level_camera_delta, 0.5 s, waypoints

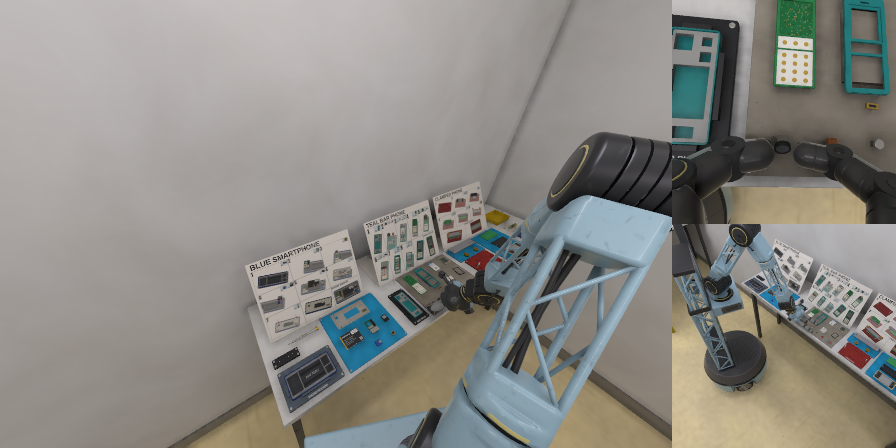R 413 786 581, -20 87 45, 86 -6 51, 15, tips 0 -20 158, 30 124 157, 0 18 160, -30 124 157. Base. Camera 1635, 0 56 83, 100 0 0

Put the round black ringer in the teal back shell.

R500513499500500500499t500500500i500500500m500500500r500500500 B500500500
